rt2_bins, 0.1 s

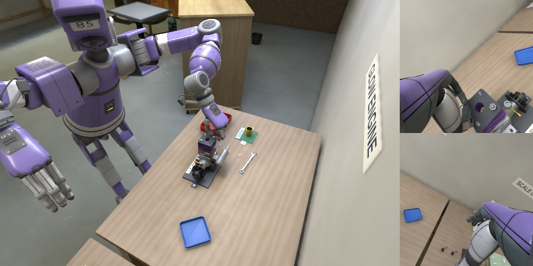R 447 -381 385, 0 0 -100, 100 0 0, 96, tips 15 -12 123, 21 106 124, 4 106 125, -13 107 122. L 507 133 157, -1 -1 -100, -100 5 1, 0, tips 17 -36 106, 18 -56 108, 6 -45 63, -10 -43 56. Base. Camera 876 -425 796, -46 58 -68, 79 61 -1

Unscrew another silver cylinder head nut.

0 128 128 128 128 128 128 0 128 128 128 128 128 128 128 128 128 128 128 128 128 128 128 129 129 169 255 128 128 128 128 128 128 128 128 128 128 128 128 128 128 128
